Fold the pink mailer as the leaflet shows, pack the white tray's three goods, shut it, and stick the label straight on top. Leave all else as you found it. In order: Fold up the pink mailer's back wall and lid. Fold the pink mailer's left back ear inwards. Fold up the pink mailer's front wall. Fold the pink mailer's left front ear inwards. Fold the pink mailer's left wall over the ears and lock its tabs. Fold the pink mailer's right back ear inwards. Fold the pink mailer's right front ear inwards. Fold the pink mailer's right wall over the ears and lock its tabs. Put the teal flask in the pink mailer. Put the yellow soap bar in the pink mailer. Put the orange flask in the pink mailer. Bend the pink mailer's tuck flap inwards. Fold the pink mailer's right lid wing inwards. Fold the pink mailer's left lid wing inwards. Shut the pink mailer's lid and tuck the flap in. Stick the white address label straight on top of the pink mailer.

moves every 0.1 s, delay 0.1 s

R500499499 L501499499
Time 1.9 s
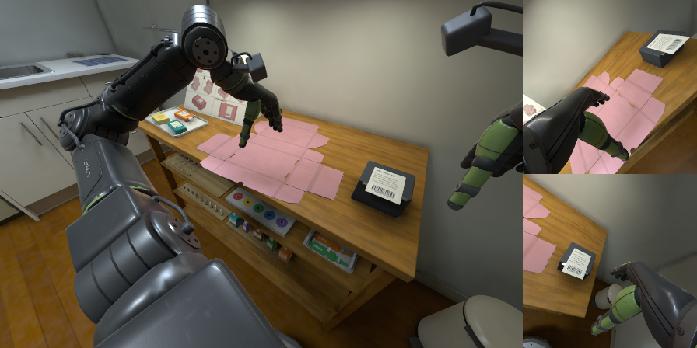C541 R573545297500600500574500567096t515488623i521606624m504606625r487607622l472604602e600511219 L501557350499600500425499434096t515512623i521394624m504394625r487393622l472396602e417546332 E548541

R500498499 L501497499
R500493499e500494501 L500493499e500495500
R501487499e500487500 L500486499e501491501
R501481499e500481500 L501480499e501484501
R501476499e499478501 L501477499e500477499
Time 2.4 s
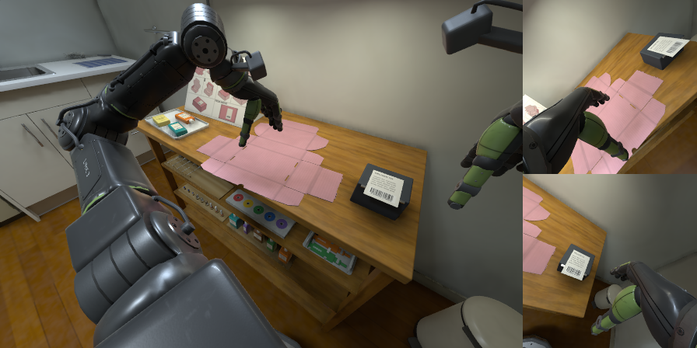C541 R573545297500600500574500567096t515488623i521606624m504606625r487607622l472604602e600512219 L501556350500600499425499434096t515512623i521394624m504394625r487393622l472396602e417546332 E548541

R500471499e498476501 L500471499e498471497
R500474499e498477501 L500473499e499475499
R500478499e499479501 L501478499e500480501
R500480499e500480501 L501480499e501482501
R500479499e500479501 L501478499e500481501
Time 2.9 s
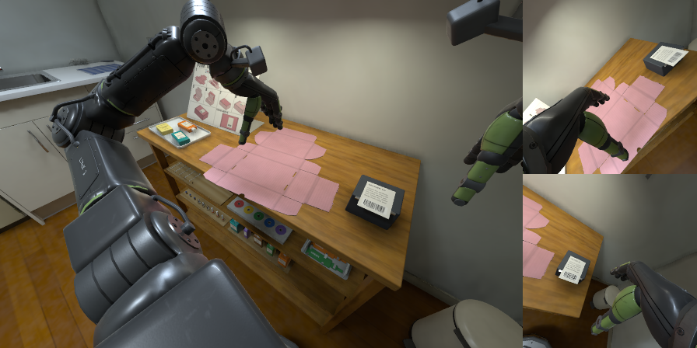C541 R573543298500600500574500567096t515488623i521606624m504606625r487607622l472604602e599510219 L501555350499600499425499434096t515512623i521394624m504394625r487393622l472396602e416543331 E548541

R500478499e500478500 L501477499e500480501
R501478498e500478500 L500478499e500481501
R501479498e500479500 L500479498e500482501
R500478499e499479501 L500477498e500480500
R500479499e499480501 L501478499e500480500
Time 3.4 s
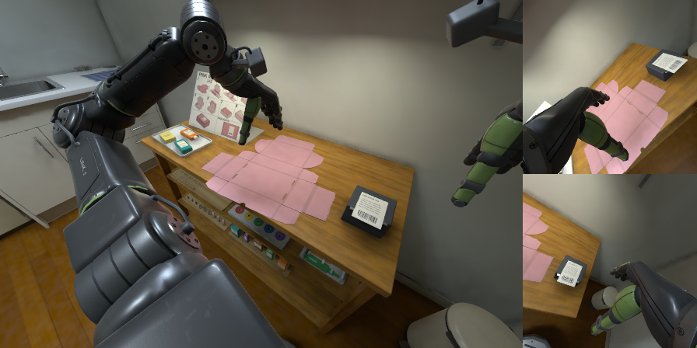C541 R573544297500600500574500567096t515488623i521606624m504606625r487607622l472604602e600512219 L500555350499600499425499434096t515512623i521394624m504394625r487393622l472396602e416545331 E548541

R500480499e500480501 L501479499e501482501
R500479498e500479501 L500479499e500482501
R500477498e500478501 L500477499e500480501
R500480498e500479501 L500479498e501484502
R500485499e501482501 L500485498e502491504
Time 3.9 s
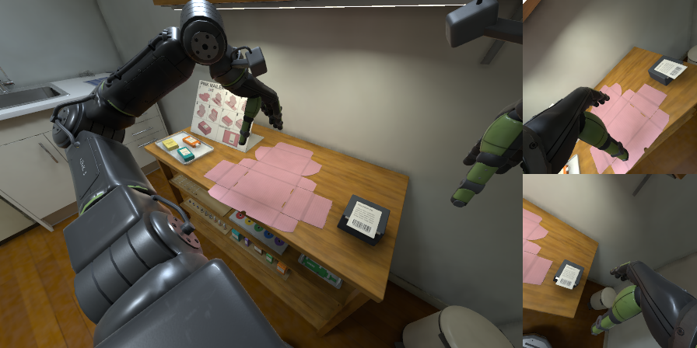C541 R573544297500600500574500567096t515488623i521606624m504606625r487607622l472604602e600512219 L500555350499600499425499434096t515512623i521394624m504394625r487393622l472396602e416545331 E548541

R500492499e501489501 L500491499e502497503
hold
L500499498
hold
hold
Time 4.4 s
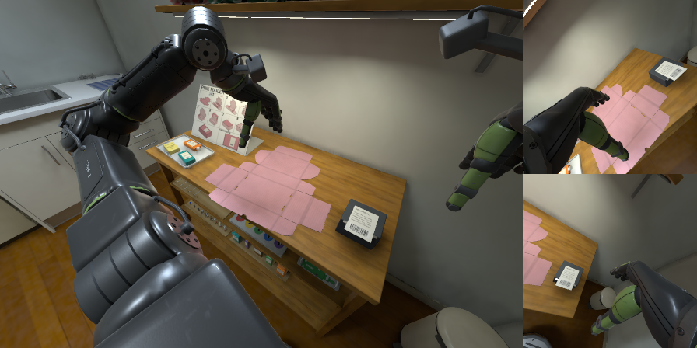C541 R573546297500600500574500567096t515488623i521606624m504606625r487607622l472604602e600511219 L500557350499600499425499434096t515512623i521394624m504394625r487393622l472396602e417546332 E548541

hold
B500502501
B501507503
B501515505
B502524508
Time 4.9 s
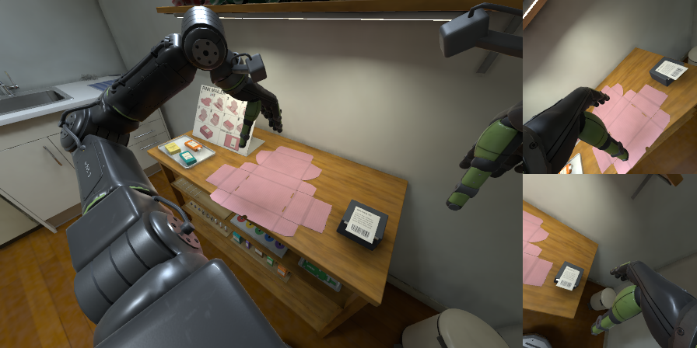C541 R573546298500600500574500567096t515488623i521606624m504606625r487607622l472604602e600511219 L500557350499600500425499434096t515512623i521394624m504394625r487393622l472396602e416546332 E548541

B502532511
L497500502 B503539513
B503544515
B504550517
B504553519
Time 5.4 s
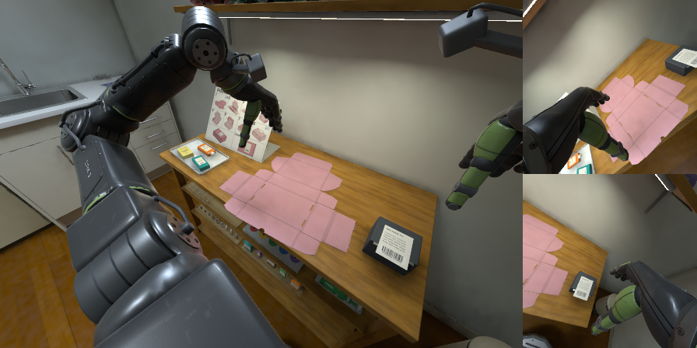C541 R573546298500600500574500567096t515488623i521606624m504606625r487607622l472604602e599511219 L500557350499600499425499434096t515512623i521394624m504394625r487393622l472396602e416547332 E548541

B504556519
B504558520
B504559520
B504558520
B503556519
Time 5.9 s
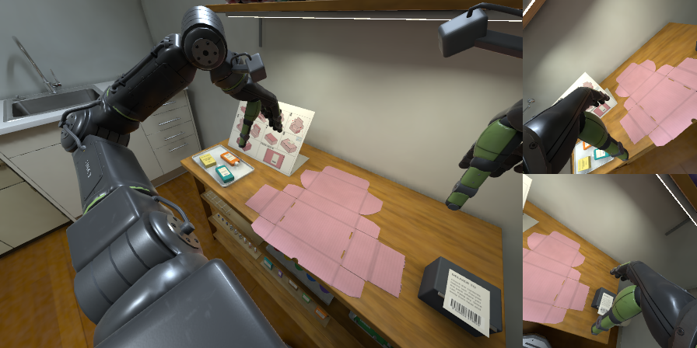C541 R573546297500600500574500567096t515488623i521606624m504606625r487607622l472604602e600511219 L500557350500600499425499434096t515512623i521394624m504394625r487393622l472396602e417546331 E548541

B503553518
B503549517
B504543515
B503537513
B502530511
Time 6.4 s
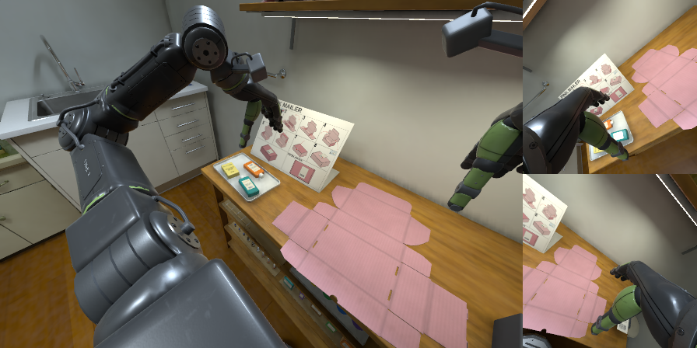C541 R573545297500600500574500567096t515488623i521606624m504606625r487607622l472604602e602511216 L501557349500600499425499434096t515512623i521394624m504394625r487393622l472396602e419546329 E548541

B502523508
B502515505
hold
hold
hold
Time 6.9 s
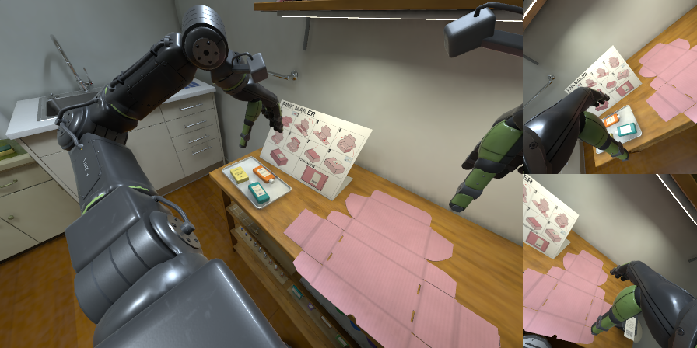C541 R573545297500600500574500567096t515488623i521606624m504606625r487607622l472604602e601511217 L501557349500600499425499434096t515512623i521394624m504394625r487393622l472396602e417545330 E548541

hold
hold
hold
hold
hold
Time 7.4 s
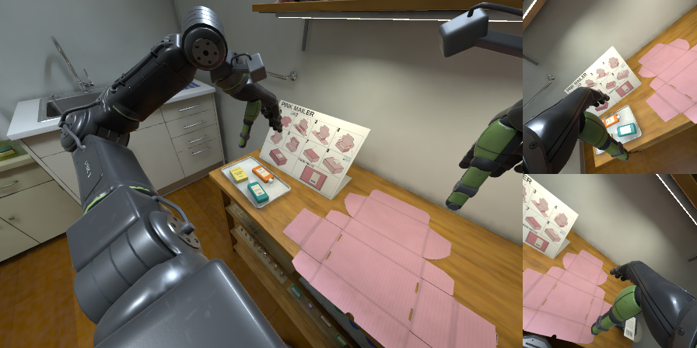C541 R573545298500600500574500567096t515488623i521606624m504606625r487607622l472604602e600511219 L500557350500600499425499434096t515512623i521394624m504394625r487393622l472396602e417546331 E548541

hold
hold
hold
E487504
E462511
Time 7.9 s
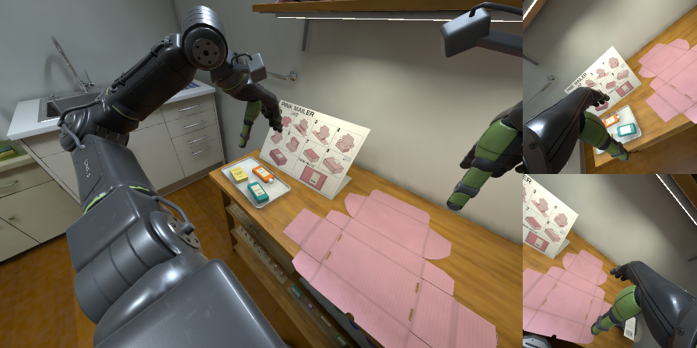C541 R572545298500600500574500568096t515488623i521606624m504606625r487607622l472604602e600511220 L499557350499600499426499433096t515512623i521394624m504394625r487393622l472396602e415546331 E548541

E427521
E395530
E372536
E361539
E366538
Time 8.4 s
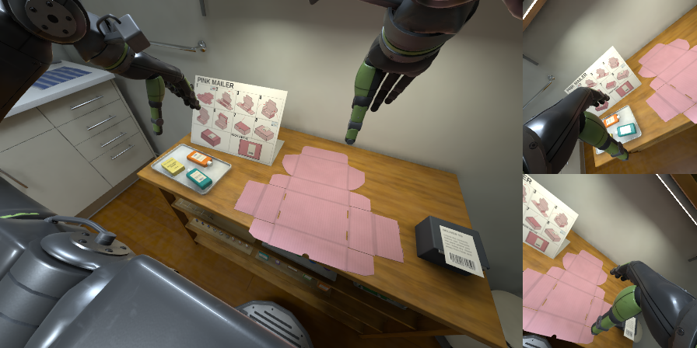C549 R534543324500600500536500593096t515488623i521606624m504606625r487607622l472604602e593508266 L445554338500600499463499407096t515512623i521394624m504394625r487393622l472396602e379543284 E522549

E384533
E415525
E451514
hold
hold
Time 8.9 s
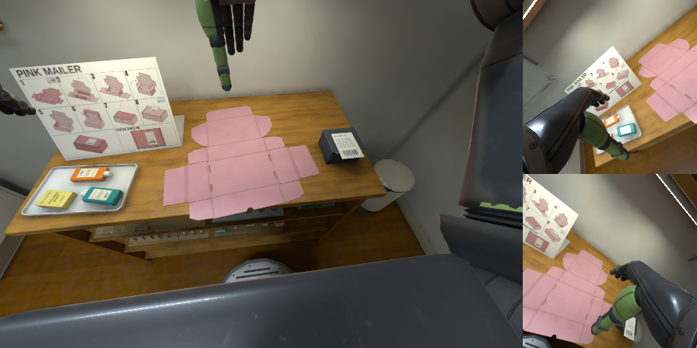C557 R483540331500600500486500599096t515488623i521606624m504606625r487607622l472604602e563506309 L399551300500600499513499401096t515512623i521394624m504394625r487393622l472396602e367540220 E492557

hold
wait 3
Rt502501500i500501500
Rt524515503i501509496m500505499r500501500
Rt552545494i502520490m500517497r499510496l499503498
Rt556573475i505535476m500530490r498521491l496505496
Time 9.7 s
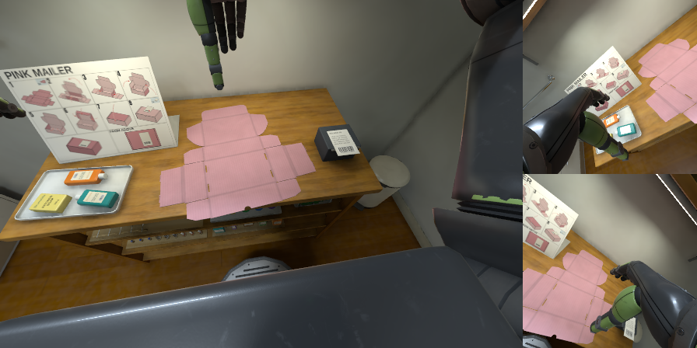C557 R481540331500600500484500599096t531496625i522609623m504610625r487608621l472604602e562505310 L398551299500600499515499401096t515512623i521394624m504394625r487393622l472396602e367540218 E491557

Rt527587457i505531475m500536481r496525487l491512490
Rt492571459i503516484m501527482r496525482l489518483
Rt479541476i501505494
Rt484517490m500506494r499510490l496507492
Rt491506497i500501499l499503496
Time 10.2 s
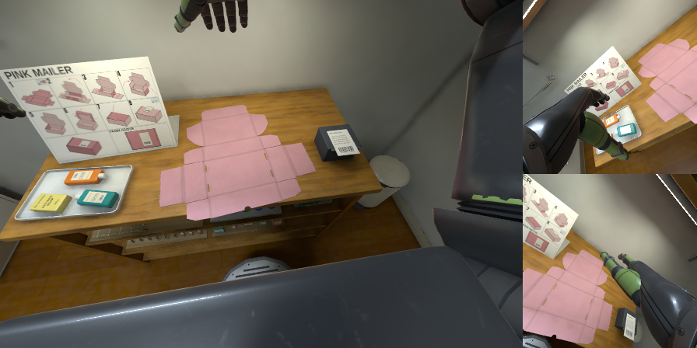C557 R481540331500600500484500599035t565597579i526642598m505651605r483641602l461620589e562505310 L398551299500600499515499401096t515512623i521394624m504394625r487393622l472396602e367540218 E491557

Rt494503499 Lt501500500i500499500
Lt524485503i501491496m500495499r500499500
Rt499501499 Lt552455494i503480490m500483497r499490497l499497498
Lt557427475i505465476m500470490r498479491l496495496
Lt527413457i505469475m500464481r496475486l491488490
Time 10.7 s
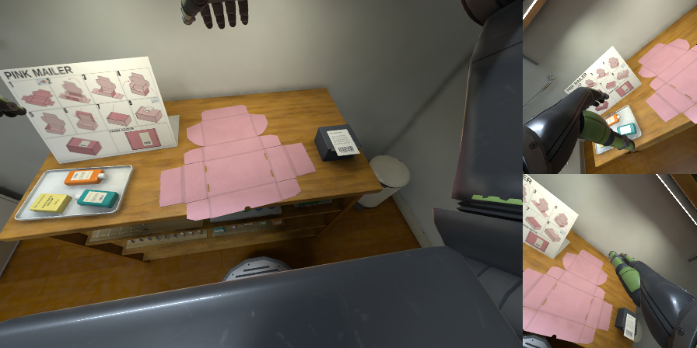C557 R481540331500600500484500599030t555603575i526643597m504653602r483645598l461621588e562505310 L398551299500600499515499401094t543496625i522386621m504387624r487390621l472395602e367540218 E491557

Lt492428459i503484484m500473482r496475482l489482483
Li501495494r497485487
Lt483483491i500499498m501494495r499491490l496493492
Lt490494498i500499499m501497497l499497496
Lt494497499
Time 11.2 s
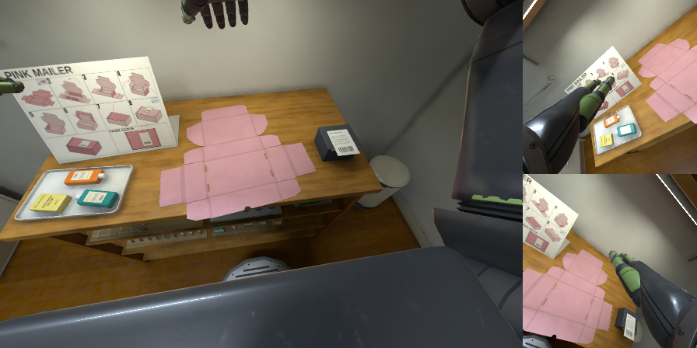C557 R481540331500600500484500599030t556604575i526643597m504653602r483645598l461621588e562505310 L398551299500600499515499401032t561400576i527357597m504348603r483358600l461379588e367540218 E491557

L500499500500501500500t497498499
L497500502500502499500t499499499m500501500
L493502504500504498500m500501500
L489504507499506497500m500501500
L485507510499508496500m500495494
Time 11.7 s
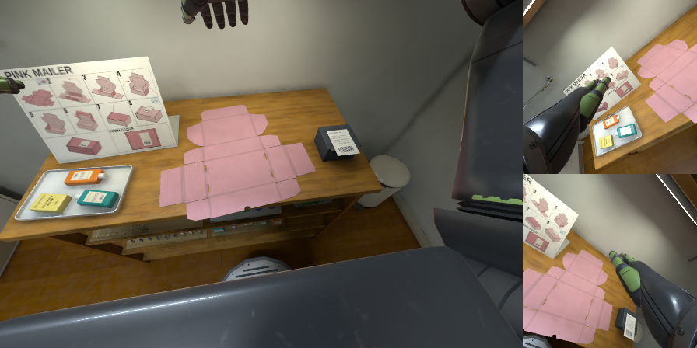C557 R481540331500600500484500599030t556604575i526643597m504653602r483645598l461621588e562505310 L396552300502600499512499401027t555396575i527357597m505352608r483355597l461379588e367543219 E491557

L482511512500510495500e498524510
L480516514500512494500e499530515
L479521517500514494500e500531516
L480527520501515494500e502531518
L481534523502517493500m500501500e504533522
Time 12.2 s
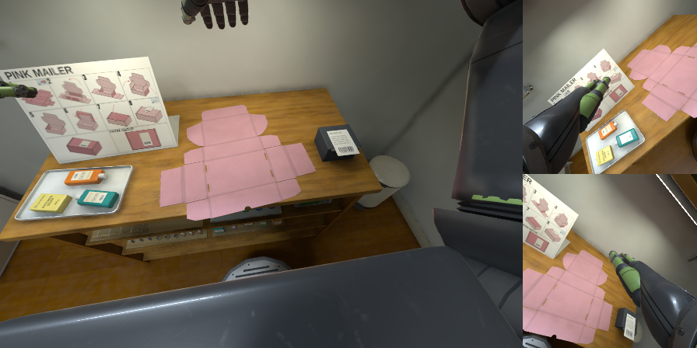C557 R481540331500600500484500599030t556604575i526643597m504653602r483645598l461621588e562505310 L386560307512599496491497400028t555396575i527357597m505350606r483355597l461379587e367555225 E491557

L484539525503519494500e507534525
L490547527505520494500m500496495
L496551529506521494500
L503555530507522495500
L511556530508522496500e517527532
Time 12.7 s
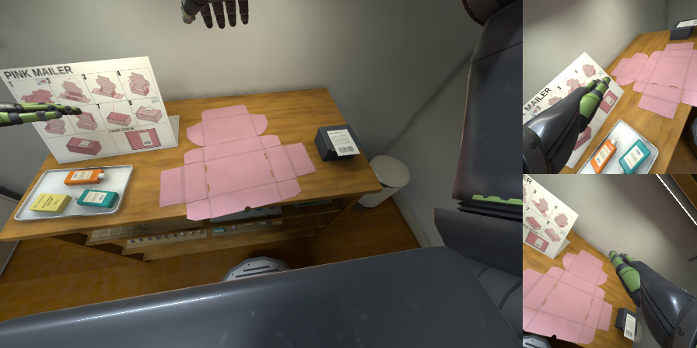C557 R481540330500600500484500599030t556604575i526643597m504653602r483645598l461621588e562505310 L380586323525597496453509412028t555396575i527357597m505350606r483355597l461379587e373576243 E491557

L518557530509522496500e518522532
L524556529510521497500m500501500e520520533
L529554526510520498500m500497496e522519533
L533550524510520498500e524516532
L535544521510519499500e524512531
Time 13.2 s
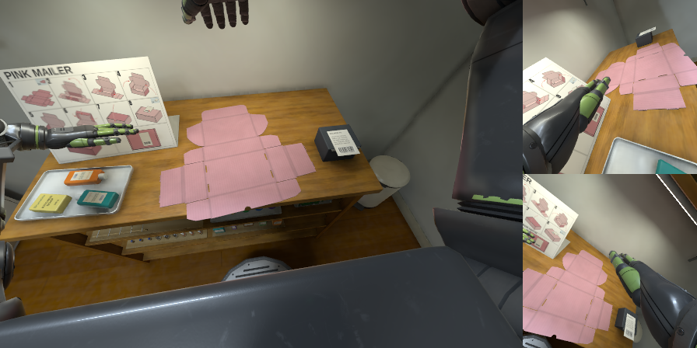C557 R481540330500600500484500599030t556604575i526643597m504653602r483645598l461621588e562505310 L390614337532595499427524437027t555396575i527357597m505352608r483355597l461379587e382586256 E491557

L535538517510517499500e523509527
L535534514510515499500e522507524
L532529511509513500500m500501500e519506521
L528523509507512500500m500497496
L522517506506509500500
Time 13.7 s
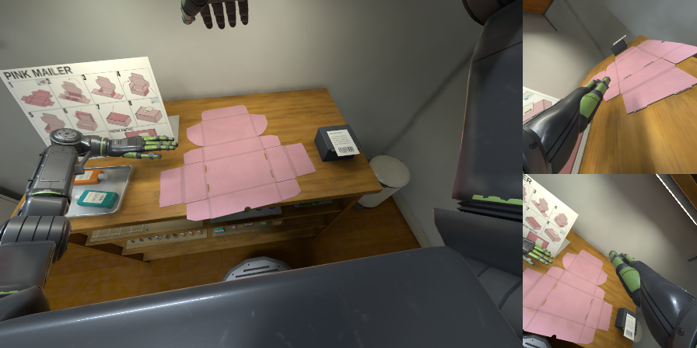C557 R481540330500600500484500599030t556604575i526643597m504653602r483645598l461621588e562505310 L409635346536593505412535467027t555396575i527357597m505351607r483355597l461379587e393591270 E491557

L517511504505507500500
L511507501503504500500
L507502500
L502500499
L501499499500500501500
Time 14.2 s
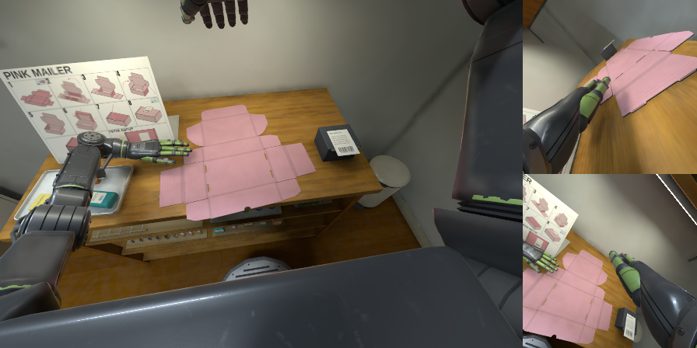C557 R481540330500600500484500599030t556604575i526643597m504653602r483645598l461621588e562505310 L416642348537593508410538480028t555396575i527357597m505350606r483355597l461378587e399592275 E491557

hold
hold
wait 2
L502497498
hold
hold
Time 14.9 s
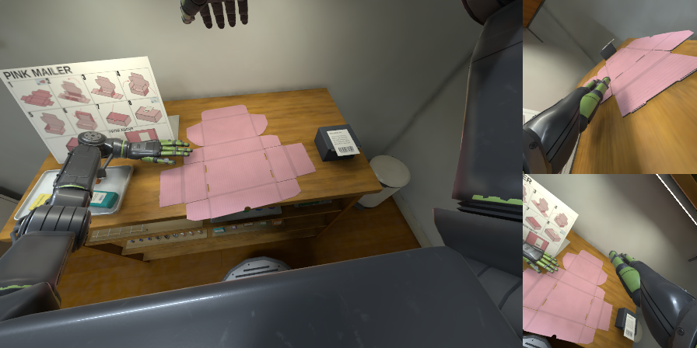C557 R481540330500600500484500599030t556604575i526643597m504653602r483645598l461621588e562505310 L417642348536593508409537480028t555396575i527357597m505350606r483355597l461378587e399592275 E491557

hold
hold
R501501499499499500500
R500504500498496500500
R498509500497493500500
R497513501495491500500
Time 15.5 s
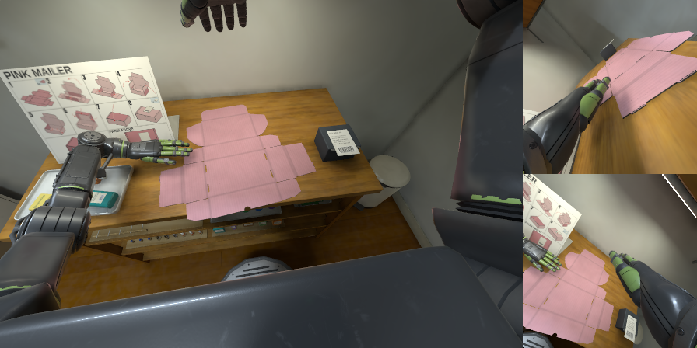C557 R481541330500600498480502598030t556604575i526643597m504653602r483645598l461621588e562506310 L417641348536593508409537480028t555396575i527357597m505350606r483355597l461378587e398592274 E491557

R496517501494488500500e501520511
R496521502493486500500e502526513
R495525502492483501500e504531514
R494527502492481503500e505534514
R494530502492479504500e506538513
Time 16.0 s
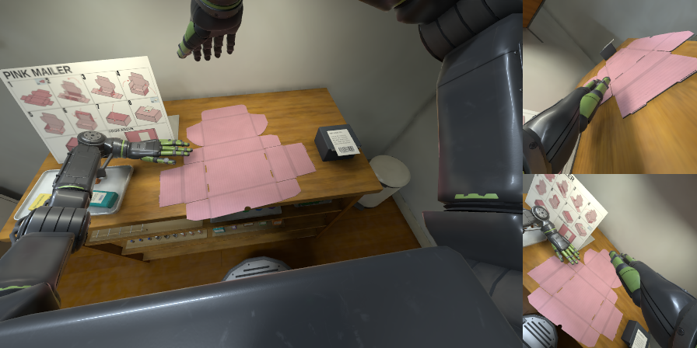C557 R477554331502599484452515587030t556604575i526643597m504653602r483645598l461621588e564521317 L417641348536593508409537480028t555396575i527357597m505350606r483355597l461378587e398592274 E491557

R495533502493478505500e508541511
R495535502493477507500e509545509
R495537502494477509500e508550507
R496539503496478511500e509553504
R498541503498479513500e512553499
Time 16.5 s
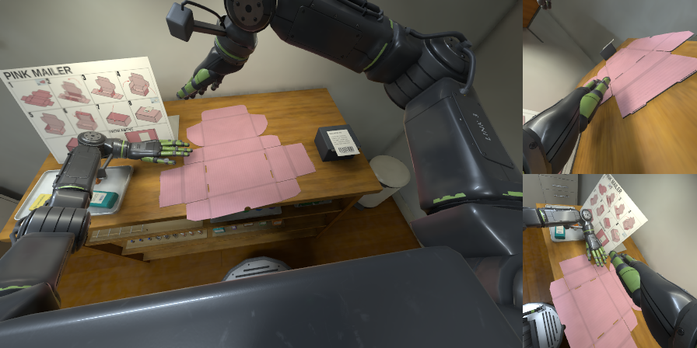C557 R474572332499596473422516560030t556604575i526643597m504653602r483645598l461621588e567540321 L417642348536593508409537480028t555396575i527357597m505350606r483355597l461378587e398592274 E491557

R499542503500481514500e511553495
R501543503502483514500e512553491
R502544502503485515500e512551487
R504545502505488515500e513549483
R506547502507490514500e513548479
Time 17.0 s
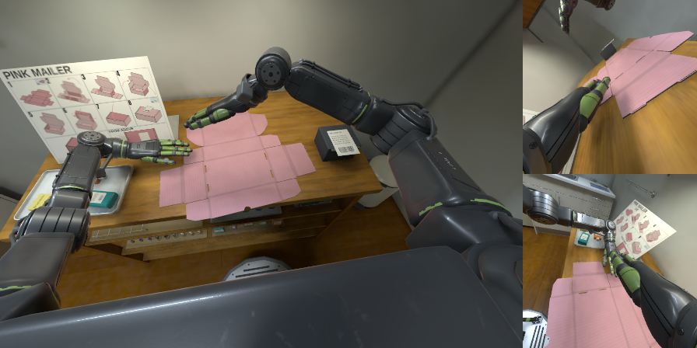C557 R472595334482594472405492532030t556604575i526643597m504653602r483645597l461621588e573568318 L416641348536593508409537480028t555396575i527357597m505350606r483355597l461378587e398592274 E491557

R509546502508492513500e513544476
R510546501508494512500e513540474
R512545500509496510500e513536473
R513544498510498508500e512532473
R514541498510499507500e512527473
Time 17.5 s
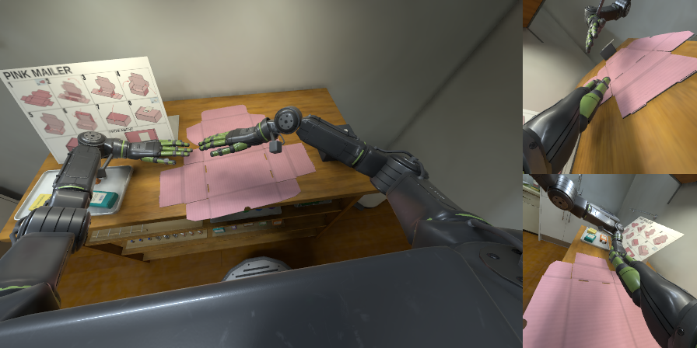C557 R476620335464592483407467518030t556604575i526643597m504653602r483645597l461621588e580591305 L417641348536593508409537480028t555396575i527357597m505350606r483355597l461378587e398592274 E491557

R514538497510500505500e511523474
R514535496509501504500e509519476
R514530495508501503500e508516478
R513526495507501501500e507512481
R511521496506501500500e505509485
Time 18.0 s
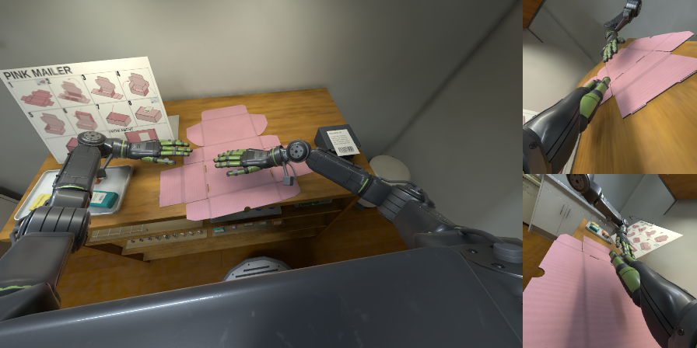C557 R483639334457590499411457512030t556604575i526643597m504653602r483645597l461621588e586603291 L416641348536593508409537480028t555396575i527357597m505350606r483355597l461378587e398592274 E491557

R509516496505501500500
R506510497
R504505498502500500500
hold
hold
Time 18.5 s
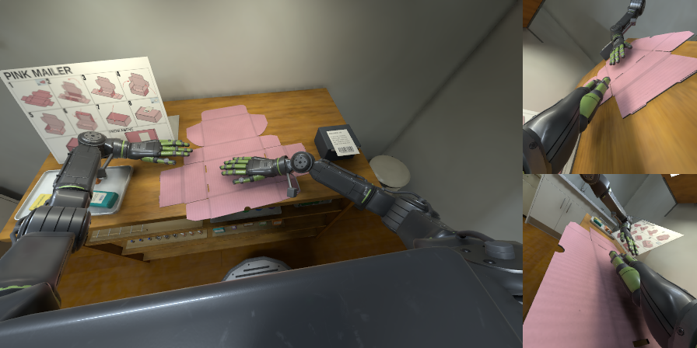C557 R487646334457590505411456511030t556604575i526643597m504653602r483645597l461621588e589606286 L416642348536593508409537480028t555396575i527357597m505350606r483355597l461378587e398592275 E491557

hold
hold
hold
R500498498
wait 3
R501502499
R502508499
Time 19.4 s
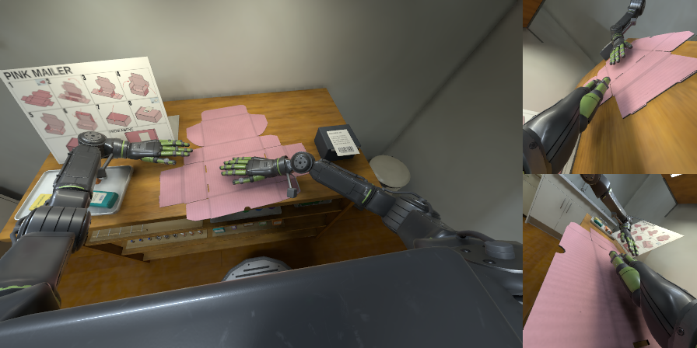C557 R487646333457590505411456510030t556604575i526643597m504653602r483645597l461621588e589606285 L416642348536593508409537480028t555396575i527357597m505350606r483355597l461378587e398592275 E491557

R502511499
R502512499
R502511499
R502508499
R502508498
